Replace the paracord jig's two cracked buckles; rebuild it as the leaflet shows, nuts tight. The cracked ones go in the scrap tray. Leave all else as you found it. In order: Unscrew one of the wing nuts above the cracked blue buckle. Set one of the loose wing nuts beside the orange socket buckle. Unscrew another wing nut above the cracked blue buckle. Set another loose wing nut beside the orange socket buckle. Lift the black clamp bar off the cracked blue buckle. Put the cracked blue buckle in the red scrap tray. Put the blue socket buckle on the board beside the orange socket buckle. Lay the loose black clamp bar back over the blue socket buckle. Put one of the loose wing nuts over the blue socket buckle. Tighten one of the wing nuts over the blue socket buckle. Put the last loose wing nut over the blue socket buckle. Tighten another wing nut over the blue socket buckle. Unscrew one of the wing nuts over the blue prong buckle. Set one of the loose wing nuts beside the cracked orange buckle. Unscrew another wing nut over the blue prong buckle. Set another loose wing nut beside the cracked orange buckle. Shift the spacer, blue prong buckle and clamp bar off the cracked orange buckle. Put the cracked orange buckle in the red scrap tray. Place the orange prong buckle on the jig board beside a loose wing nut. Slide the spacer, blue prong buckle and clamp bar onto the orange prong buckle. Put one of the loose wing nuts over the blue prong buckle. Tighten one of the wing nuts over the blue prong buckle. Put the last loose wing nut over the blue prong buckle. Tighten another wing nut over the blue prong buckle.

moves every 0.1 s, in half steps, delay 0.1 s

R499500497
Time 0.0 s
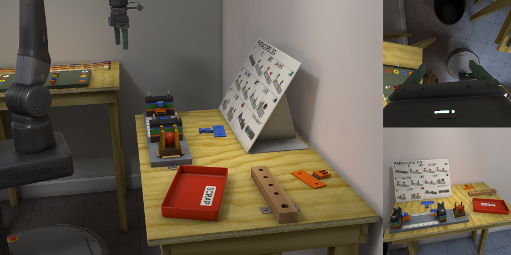C521 R424590731500600500540500408110e365512663

B500498500
B500491500
B500481500
B500472500
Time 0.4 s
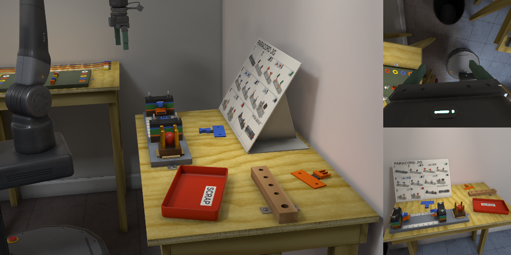C521 R424590729500600499540500408110e366512661

B500464500
B500457500
B500450500
R501498498 B500444500
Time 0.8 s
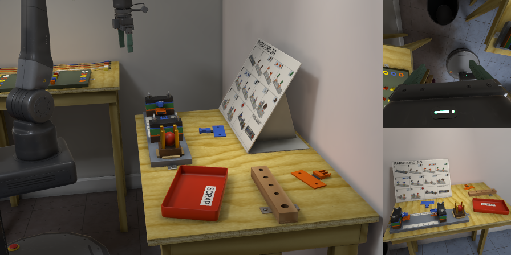C521 R431590713500600500540500408110e371512647

B500440500
B499436500
B499434500
B500432500
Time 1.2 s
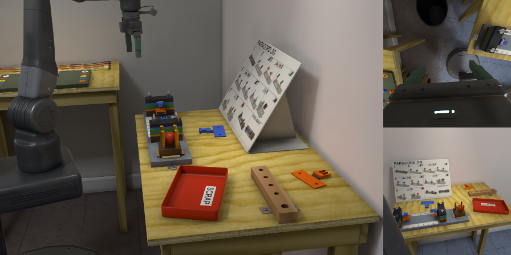C521 R442590688500600500540500408110e382512623

B500432500
B500433500
B500436500
B500440500
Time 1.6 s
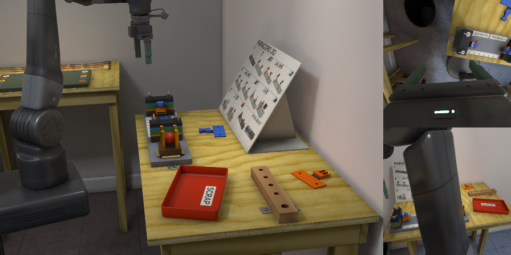C521 R454590660500600500540500408110e394512595

B499445500
B499450499
B500457499
B500464500
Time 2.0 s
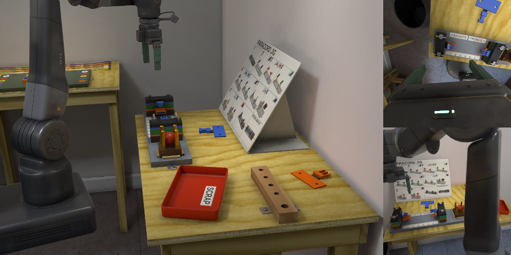C521 R463590638500600500539500408110e403512572

B500472501
B500481500
B500491500
hold
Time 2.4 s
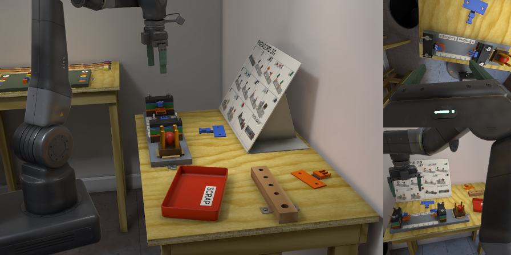C521 R468590628500600500540500408110e409512560

hold
hold
hold
hold
R499498513500504500460
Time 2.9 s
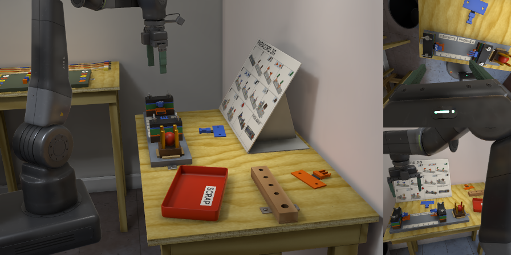C521 R467590629500600500540500408110e409512560

R499500530500508500460
R499502546500510500460
R498504552500510500500
R499518550500512500460
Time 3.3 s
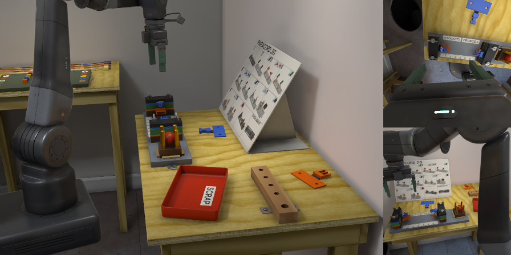C521 R467590636500600499534499406098e410513564

R500534539502514501469
R498546528503514499500
R499554517501514498500
R500558509500512500500
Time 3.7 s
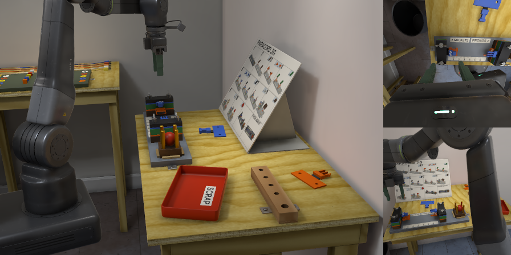C521 R467599645500600500524500403056e413516572

R500558504500512500500
R500548500502510501500
R499536497502508501500
R499516497
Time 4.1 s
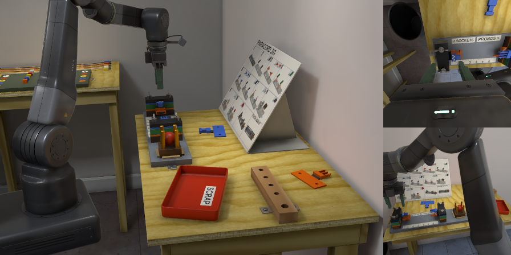C521 R467611646500600500516500401056e415518577

hold
R499498497
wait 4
R497496497
hold
